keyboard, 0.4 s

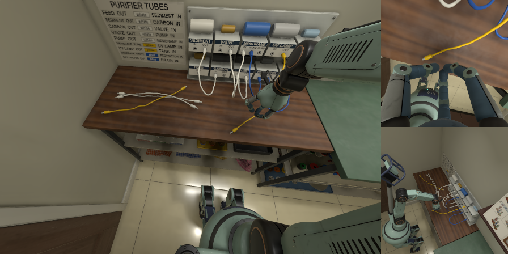R 274 436 320, -3 99 13, 94 8 -33, 6, tips 0 -19 139, 6 3 145, -7 2 145. Base. Head 6 60. Camera 565, 0 87 50, 100 0 0

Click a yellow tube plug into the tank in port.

> a30 f66 s14 k9 e26 j2 x3
